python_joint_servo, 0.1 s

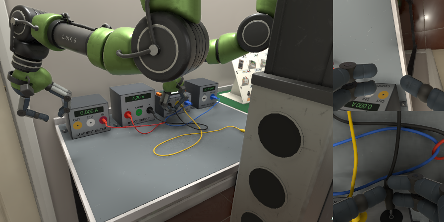R joints -32 9 71 -36 -103 -58, 443 -79 44, 0 -5 -100, 1 100 -5, 4, tips 0 -11 128, 12 8 130, -12 11 130. L joints 31 -12 113 -12 -81 -135, 358 368 143, 0 -32 -95, 27 91 -31, 26, tips 0 22 129, 12 -21 130, -12 -21 131. Torso joints 825. Base. Camera -267 402 392, 78 -49 -38, -53 -85 1
right.servo_j([-0.553, 0.156, 1.232, -0.634, -1.796, -1.015])
right.gripper.move(0.004)
right.move_thumb(0.000, -0.011, 0.128)
right.move_index(0.012, 0.008, 0.130)
right.move_middle(-0.012, 0.011, 0.130)
left.servo_j([0.535, -0.218, 1.968, -0.211, -1.415, -2.351])
left.gripper.move(0.026)
left.move_thumb(0.000, 0.022, 0.129)
left.move_index(0.012, -0.021, 0.130)
left.move_middle(-0.012, -0.021, 0.131)
torso.move(0.825)
base.move(0.000, 0.000, 0.000)

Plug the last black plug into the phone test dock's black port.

right.servo_j([-0.543, 0.177, 1.207, -0.638, -1.785, -1.021])
right.gripper.move(0.000)
right.move_thumb(0.000, -0.002, 0.122)
right.move_index(0.012, -0.001, 0.125)
right.move_middle(-0.012, 0.002, 0.125)
left.gripper.move(0.027)
left.move_thumb(0.000, 0.022, 0.130)
